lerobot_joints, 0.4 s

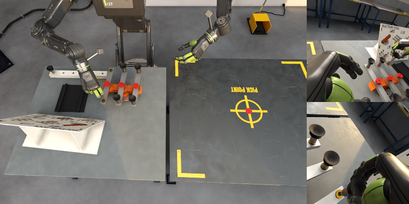R joints 67 32 -68 96 51 -66 31, 564 -68 176, 5 1 -100, 87 48 5, 21, tips 15 27 124, 24 62 125, 6 62 125, -10 42 56, -22 42 51. L joints 67 94 -73 102 151 -51 -9, 406 337 293, -13 -81 -57, -99 16 0, 44, tips 15 -17 124, 24 -76 125, 7 -76 125, -10 -40 66, -21 -39 60. Torso joints 412. Base. Camera 1013 252 965, -45 -4 -89, -4 100 -3
{"right_j1.pos": 66.8, "right_j2.pos": 31.9, "right_j3.pos": -67.6, "right_j4.pos": 95.6, "right_j5.pos": 50.9, "right_j6.pos": -66.4, "right_j7.pos": 31.2, "right_grip.pos": 21, "right_thumb_x.pos": 15.5, "right_thumb_y.pos": 26.8, "right_thumb_z.pos": 124.0, "right_index_x.pos": 24.2, "right_index_y.pos": 62.3, "right_index_z.pos": 125.4, "right_middle_x.pos": 6.0, "right_middle_y.pos": 62.5, "right_middle_z.pos": 125.4, "right_ring_x.pos": -10.3, "right_ring_y.pos": 41.9, "right_ring_z.pos": 55.9, "right_little_x.pos": -22.0, "right_little_y.pos": 42.1, "right_little_z.pos": 50.7, "left_j1.pos": 66.9, "left_j2.pos": 94.4, "left_j3.pos": -73.5, "left_j4.pos": 101.9, "left_j5.pos": 150.6, "left_j6.pos": -50.8, "left_j7.pos": -8.5, "left_grip.pos": 46, "left_thumb_x.pos": 15.1, "left_thumb_y.pos": -17.0, "left_thumb_z.pos": 124.1, "left_index_x.pos": 23.6, "left_index_y.pos": -76.2, "left_index_z.pos": 125.5, "left_middle_x.pos": 6.6, "left_middle_y.pos": -76.5, "left_middle_z.pos": 125.2, "left_ring_x.pos": -10.0, "left_ring_y.pos": -40.0, "left_ring_z.pos": 66.2, "left_little_x.pos": -21.4, "left_little_y.pos": -38.8, "left_little_z.pos": 59.9, "t1.pos": 412.2, "forward.pos": 0.0, "left.pos": 0.0, "turn_left.pos": 0.0}

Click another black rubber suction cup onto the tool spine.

{"right_j1.pos": 65.0, "right_j2.pos": 31.5, "right_j3.pos": -68.2, "right_j4.pos": 94.5, "right_j5.pos": 48.8, "right_j6.pos": -64.3, "right_j7.pos": 31.2, "right_grip.pos": 6, "right_thumb_x.pos": 17.4, "right_thumb_y.pos": 44.9, "right_thumb_z.pos": 119.0, "right_index_x.pos": 22.3, "right_index_y.pos": 52.4, "right_index_z.pos": 122.3, "right_middle_x.pos": 5.6, "right_middle_y.pos": 53.1, "right_middle_z.pos": 121.9, "right_ring_x.pos": -10.1, "right_ring_y.pos": 41.8, "right_ring_z.pos": 56.3, "right_little_x.pos": -21.5, "right_little_y.pos": 41.7, "right_little_z.pos": 50.9, "left_j1.pos": 66.9, "left_j2.pos": 94.4, "left_j3.pos": -73.5, "left_j4.pos": 101.9, "left_j5.pos": 150.6, "left_j6.pos": -50.7, "left_j7.pos": -8.6, "left_grip.pos": 46, "left_thumb_x.pos": 15.3, "left_thumb_y.pos": -17.8, "left_thumb_z.pos": 124.1, "left_index_x.pos": 23.5, "left_index_y.pos": -76.0, "left_index_z.pos": 125.5, "left_middle_x.pos": 6.6, "left_middle_y.pos": -76.6, "left_middle_z.pos": 125.2, "left_ring_x.pos": -10.1, "left_ring_y.pos": -39.9, "left_ring_z.pos": 65.7, "left_little_x.pos": -21.1, "left_little_y.pos": -38.8, "left_little_z.pos": 60.0, "t1.pos": 412.3, "forward.pos": 0.0, "left.pos": 0.0, "turn_left.pos": 0.0}
